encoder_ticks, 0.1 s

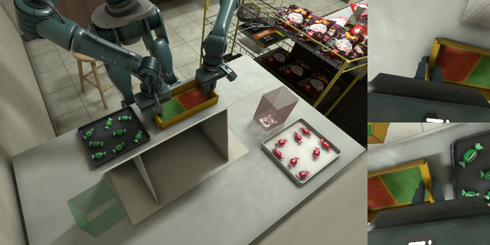R joints 82 30 -111 78 87 -64 53, 514 -175 17, 1 0 -100, -6 -100 0, 20. L joints 70 13 -90 64 -106 77 49, 529 59 16, 0 0 -100, -6 -100 0, 14. Torso joints 428. Base. Camera 971 -383 652, -48 35 -81, 58 82 1
2977,2389,789,2934,3043,1318,2654,20,2839,2194,1021,2773,838,2927,2610,14,428,0,0,2048

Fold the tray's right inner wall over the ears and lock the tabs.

2975,2386,788,2931,3041,1318,2656,28,2838,2194,1023,2772,840,2925,2608,18,428,0,0,2048
